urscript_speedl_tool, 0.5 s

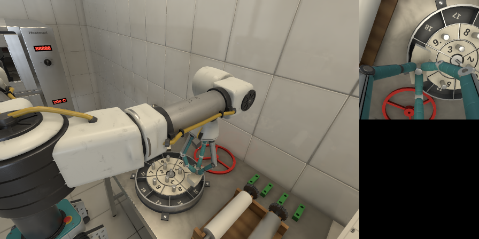R 88 427 404, 0 100 1, -62 -1 78, 9, tips 0 -12 199, 9 5 199, -9 5 199. Base. Camera 543, 4 51 86, 100 -7 0

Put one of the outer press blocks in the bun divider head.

speedl(in_tool([0.001, -0.007, 0.047, 0.00, 0.00, 0.01]), a=5)
rq_move(255)
set_thumb([0.000, 0.000, 0.000])
set_index([0.000, 0.000, 0.000])
set_middle([0.000, 0.000, 0.000])
set_base([0.000, 0.000, 0.000])
